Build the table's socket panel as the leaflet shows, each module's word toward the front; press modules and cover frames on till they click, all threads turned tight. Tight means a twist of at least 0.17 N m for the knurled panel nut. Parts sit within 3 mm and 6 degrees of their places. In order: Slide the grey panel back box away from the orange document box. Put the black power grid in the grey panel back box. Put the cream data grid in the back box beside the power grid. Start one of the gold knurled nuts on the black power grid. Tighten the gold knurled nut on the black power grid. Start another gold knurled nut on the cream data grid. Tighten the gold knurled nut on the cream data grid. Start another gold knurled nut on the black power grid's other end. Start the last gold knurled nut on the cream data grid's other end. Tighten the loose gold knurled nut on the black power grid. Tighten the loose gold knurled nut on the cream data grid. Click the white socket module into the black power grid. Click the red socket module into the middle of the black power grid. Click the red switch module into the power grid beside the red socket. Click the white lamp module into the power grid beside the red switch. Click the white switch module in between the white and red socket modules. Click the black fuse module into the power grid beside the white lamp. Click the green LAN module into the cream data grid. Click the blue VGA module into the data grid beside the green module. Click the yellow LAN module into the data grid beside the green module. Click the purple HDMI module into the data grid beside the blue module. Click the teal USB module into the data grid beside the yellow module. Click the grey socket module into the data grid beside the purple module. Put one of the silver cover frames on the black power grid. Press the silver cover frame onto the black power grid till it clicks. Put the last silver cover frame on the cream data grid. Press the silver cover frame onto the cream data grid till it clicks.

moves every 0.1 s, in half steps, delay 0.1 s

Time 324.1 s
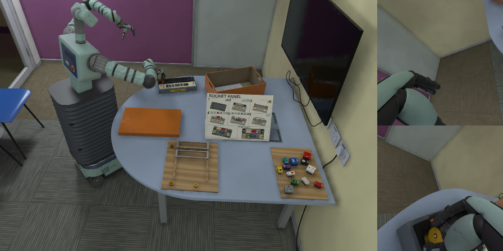C543 R449842748501600500581499559022t512519605i521553606m505555605e438785660 L388773793500600500423500437081t513510603i518411604m503411605e312725825

Ri499493500m500495500
Ri499499499m500495500
Rt500505499i499495498m500499499
Rt502520495i498489496m500493496
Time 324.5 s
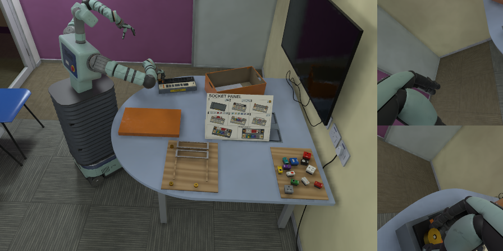C543 R449842748501600500581499559020t512518605i520550606m505551606e438785660 L388774793500600500423500437081t513510603i518411604m503411605e312725825

Rt503532488i497482493m499487493
Rt503531488i496482492m499486493
R498496498500508500500t502528490i496484493m499487494
R498496498500518500500t503530487i496481491m499486492
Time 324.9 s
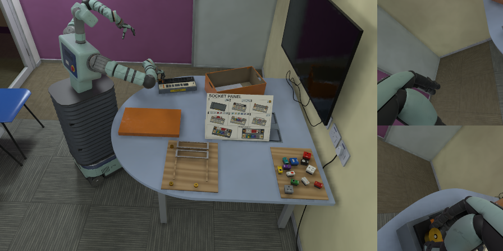C543 R449842748501600501581499558016t512522604i517550606m505550605e438785660 L388773793500600500423500437081t513510603i518411604m503411605e312725825

R500496496500530500500t505534485i499479490m499484491
R500496498500540500500t504529488i496484493m499486493
R498496498500544500500t504525490i495487494m500488494
R498496498500546500500t505525491i495486494m501489495e494512538
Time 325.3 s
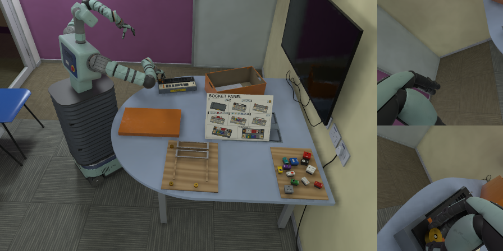C543 R449842748500600500593499536013t510522604i522547605m503549604e437788664 L388773793500600500423500437081t513510603i518411604m503411605e312725825

R500496498500546500500t507526490i494485493m501488494
R500496498500544500500t509530488i494483493m500485493
R498498496498538500500t512533485i496481491m500483491
R499496494498528500500t514534484m501482490
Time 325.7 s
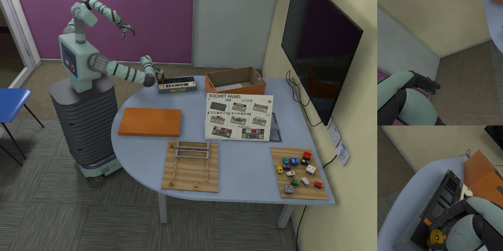C543 R449842748500600500600500504012t505523603i522545605m503550605e436791671 L388774794500600500423500437081t513510603i518411604m503411605e312725825

R500496496500516500500t515534484i493483491
Ri494481490
R499496494
Rt518534483
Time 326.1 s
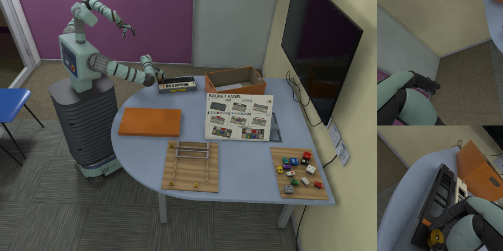C543 R449842748501600500600499494011t503524603i521546605m502550605e435792674 L388774794500600500423500437081t513510603i518411604m503411605e312725825

Rt516530487i495484492m502483491
Rt507513497i497493497m501493497
Rt499500500i500499500m499500500
Rt500499500i501500500m498500500
